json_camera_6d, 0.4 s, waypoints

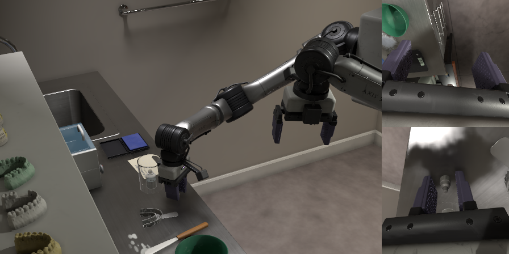R -41 184 1426, 5 88 47, -49 43 -76, 31. L 233 17 1052, -5 83 55, 100 3 5, 94. Base. Camera 855, -5 -88 -47
{"right": {"position": [-0.041, 0.184, 1.426], "rotation": [0.872, 0.195, -0.449, -0.487, 0.434, -0.758], "gripper": 0.031}, "left": {"position": [0.233, 0.017, 1.052], "rotation": [-0.026, -0.555, 0.831, 0.998, 0.030, 0.051], "gripper": 0.094}, "base": [0.000, 0.000, 0.000]}

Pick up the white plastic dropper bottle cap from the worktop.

{"right": {"position": [-0.041, 0.191, 1.430], "rotation": [0.871, 0.196, -0.450, -0.488, 0.432, -0.758], "gripper": 0.000}, "left": {"position": [0.232, 0.017, 1.052], "rotation": [-0.026, -0.555, 0.831, 0.998, 0.031, 0.051], "gripper": 0.094}, "base": [0.000, 0.000, 0.000]}
